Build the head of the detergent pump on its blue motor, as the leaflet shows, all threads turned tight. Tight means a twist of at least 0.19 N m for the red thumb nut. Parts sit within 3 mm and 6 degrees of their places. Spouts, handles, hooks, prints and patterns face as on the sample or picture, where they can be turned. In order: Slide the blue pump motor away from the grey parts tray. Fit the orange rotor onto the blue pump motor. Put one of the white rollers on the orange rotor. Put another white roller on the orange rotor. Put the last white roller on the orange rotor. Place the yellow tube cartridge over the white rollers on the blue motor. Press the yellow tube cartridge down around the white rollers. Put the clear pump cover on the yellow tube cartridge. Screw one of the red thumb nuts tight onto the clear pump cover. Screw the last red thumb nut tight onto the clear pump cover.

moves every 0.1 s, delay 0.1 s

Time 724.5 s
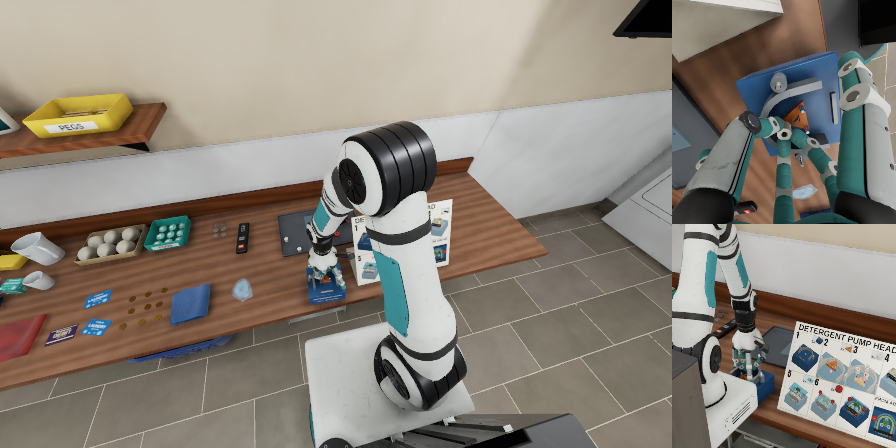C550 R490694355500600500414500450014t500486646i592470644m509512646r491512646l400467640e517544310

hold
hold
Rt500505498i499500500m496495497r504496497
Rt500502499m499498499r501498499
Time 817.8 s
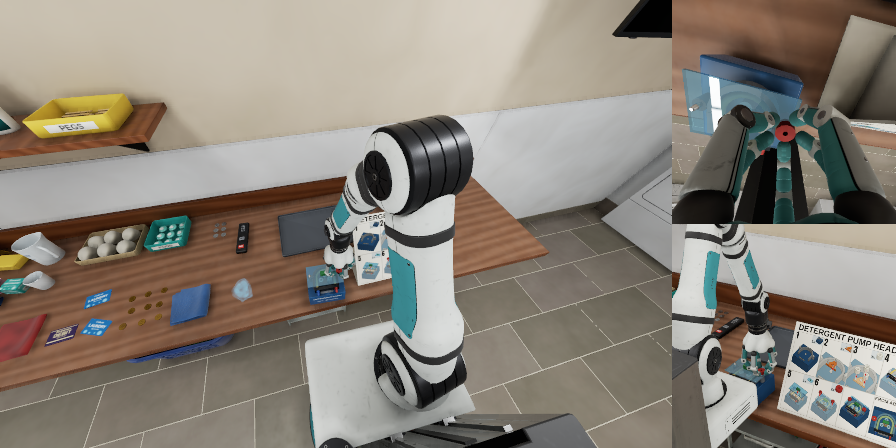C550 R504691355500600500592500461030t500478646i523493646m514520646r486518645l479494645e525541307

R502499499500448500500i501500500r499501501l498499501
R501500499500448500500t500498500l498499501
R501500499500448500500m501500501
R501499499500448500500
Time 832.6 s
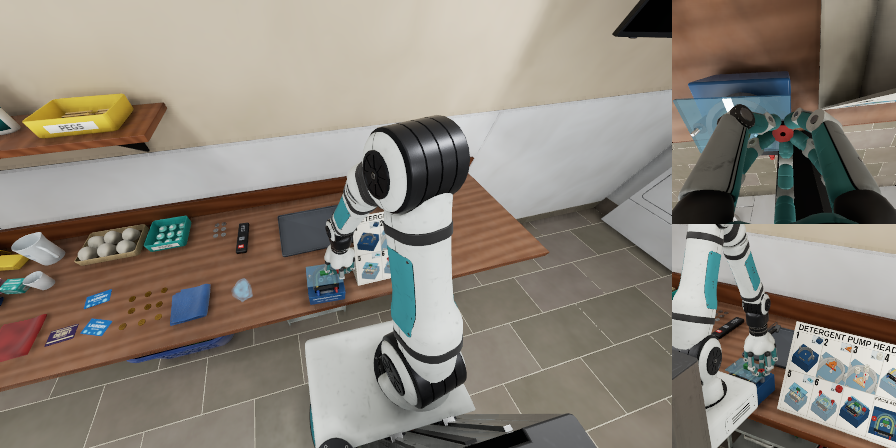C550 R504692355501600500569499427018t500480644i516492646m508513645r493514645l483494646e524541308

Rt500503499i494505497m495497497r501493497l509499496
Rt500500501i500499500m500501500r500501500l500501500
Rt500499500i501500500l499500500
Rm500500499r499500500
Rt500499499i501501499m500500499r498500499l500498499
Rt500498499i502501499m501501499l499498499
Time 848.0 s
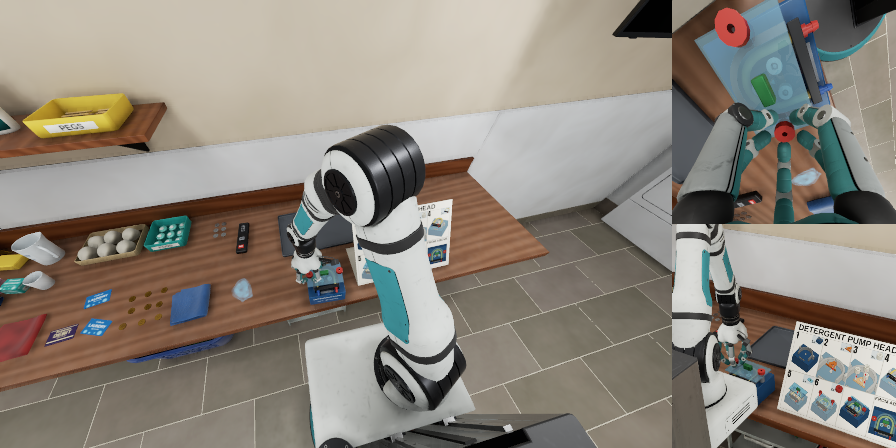C550 R476691350500600500413500451034t500475647i523492647m515520647r486520646l476492646e513544306

R501499499500448500500
R501499500500448500500
R501499499500448500500
R501499499500449500500t500501500i499500500m499499500r500499500
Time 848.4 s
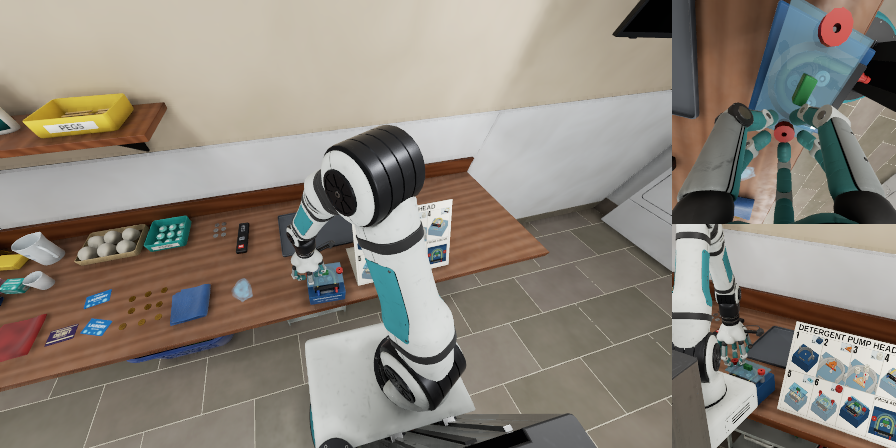C550 R476691350500600500472500404034t500475647i523492647m515520647r486520646l476492646e513544306

R501499499500455500500t500505500i495501500m497496500r502497500l503501500
R501499499500463500500t500505500i495502500m496495500r503496500l504501500
R502500499500477500500t500505500i495502500m496495500
Rt500504500r503496500l504502500
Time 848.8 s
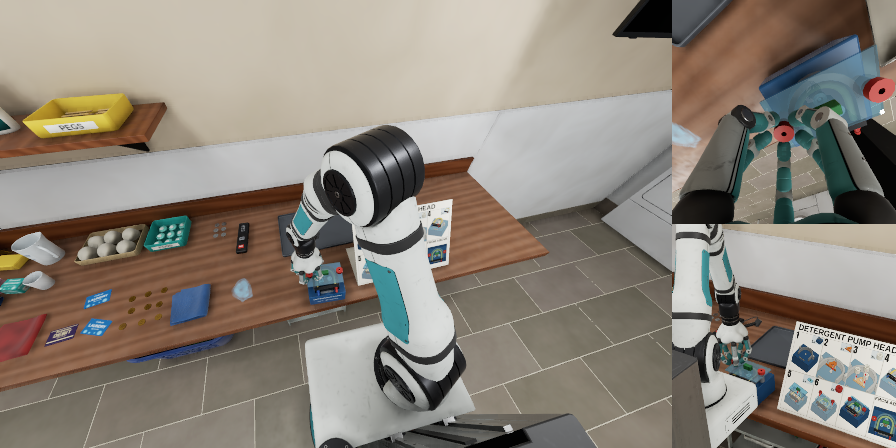C550 R476691350500600500538500407027t500479647i520493647m513517647r487518647l478493646e512544306

R501499500t500501500i498501499m499498499r500499500l500501500
Rt500503498i494502497m496495497r503496498l504502498
Rt500507496i490503495m494491494r506492495l509503495
R501499499500511500500t500505497i493502496m495493495r504494496l507502496
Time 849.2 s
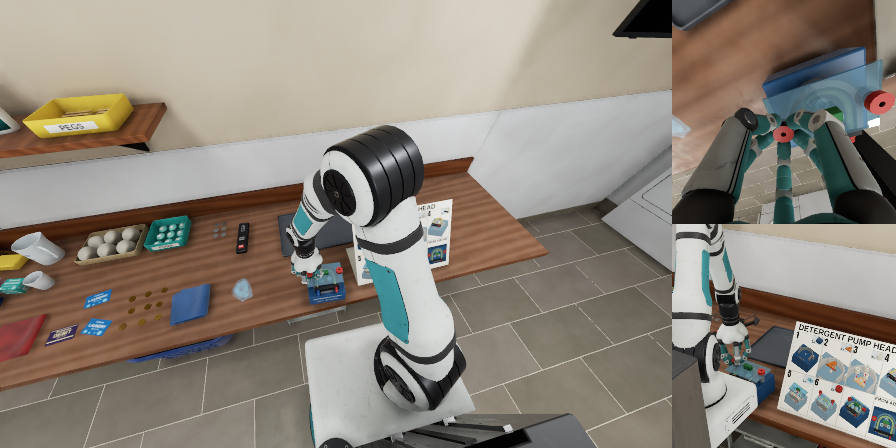C550 R476691350500600500544500410022t500482646i517495646m511515647r489516647l480494646e512544306

R501498499501525500500r504494496
R501498500501538501500
R501498500500546501500m494494496
R501498500500551500500t500505497i493502496m494493496r504493496l507501497
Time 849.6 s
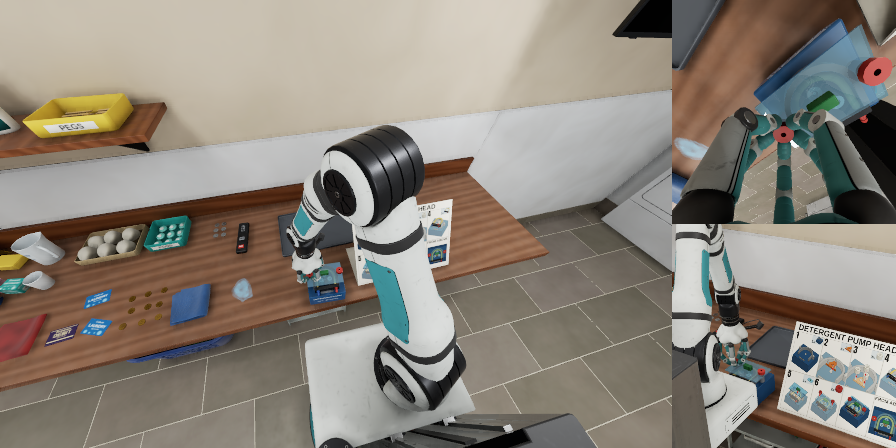C550 R477691350500600500504500400021t500482646i517495646m511514646r489515646l481494645e512544306

R501498500500552500500t500506497i492503496m493492495r505492495l508501496
R501498500500552500500t500507497i490503495m492490494r506491494l510502495
R501498500500552500500
R501498500500552500500
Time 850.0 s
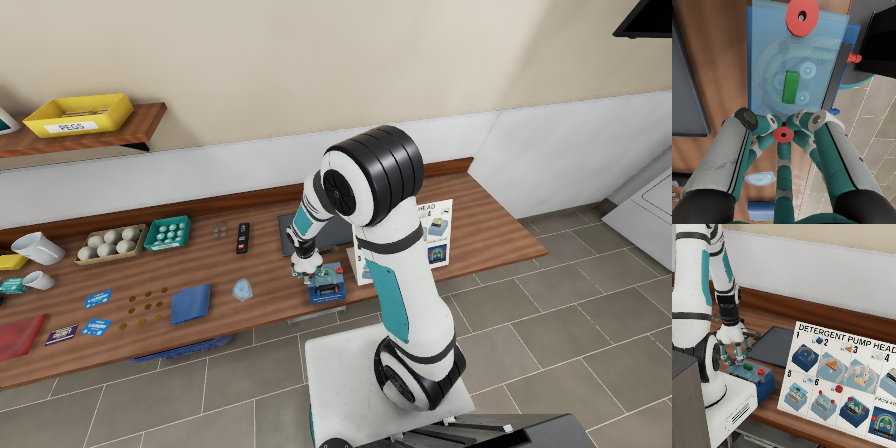C550 R477691350500600500433500426020t500482646i517495646m511514646r490515646l482494645e512544306

R501498500501552500500
R501498500501552500500m491491493
R501498500500552500500
R501498500500552501500
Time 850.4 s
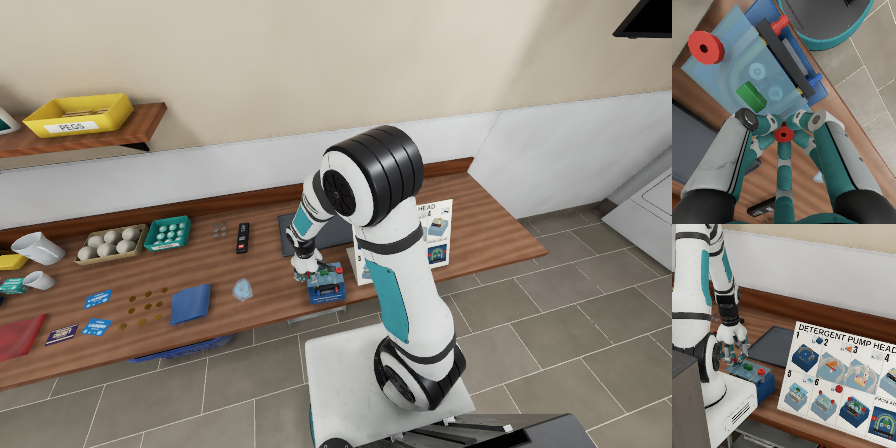C550 R476691350500600500400500494020t500482646i517495646m511514646r490515646l482494645e512544306

R502498500501552500500
R502498500500552500500
R502498500500552500500
R502498500500552500500
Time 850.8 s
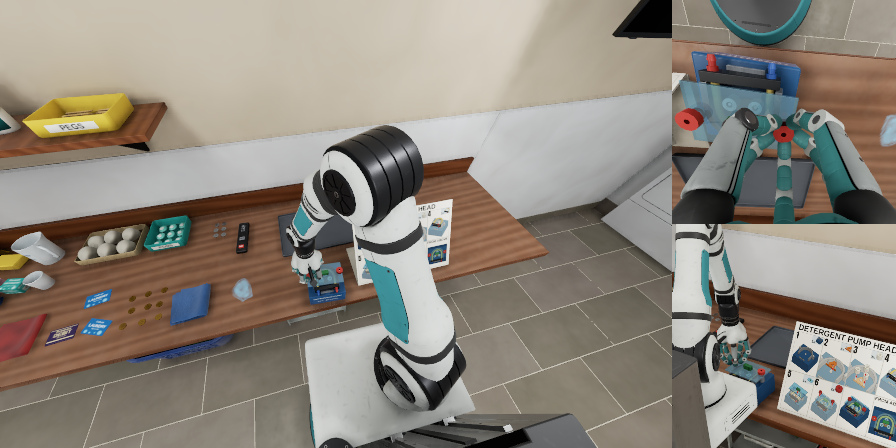C550 R477691350500600500425500566020t500482646i517495646m511514646r490515645l482494645e512544306

R502498500501552500500
R502498500501553500500
R502498500500552500500
R502498500500552501500
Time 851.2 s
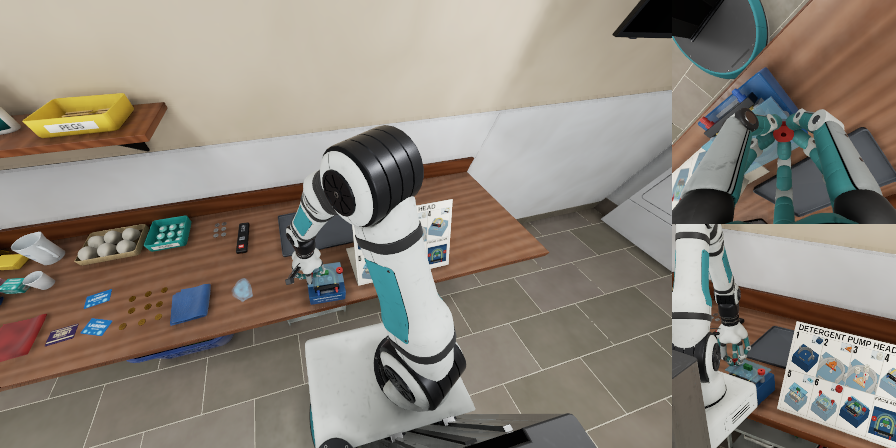C550 R476691350500600500493500600020t500482646i517495646m511514646r490515645l482494645e512544306

R502498500500552500500
R502498500500552500500m491492494r505491495
R502498499501552500500
R502498499501552500500
